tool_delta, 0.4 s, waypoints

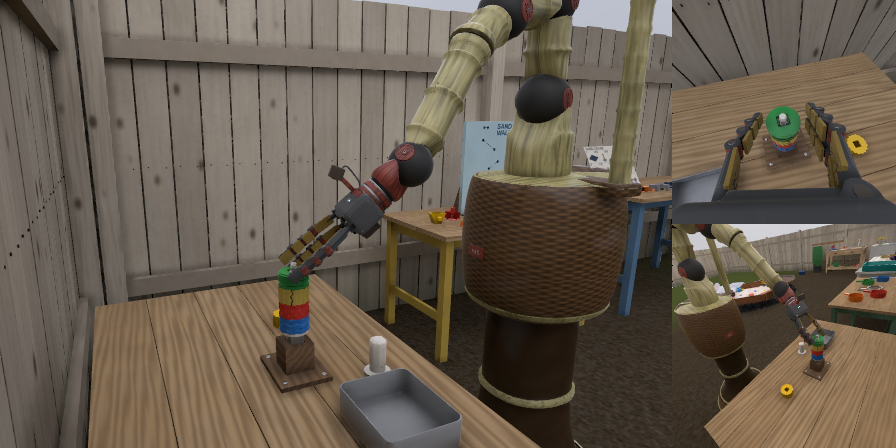R -71 268 825, -75 65 -16, -21 0 98, 70. Camera 474, 0 22 97, 100 0 0

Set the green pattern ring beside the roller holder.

R500500500500500500473
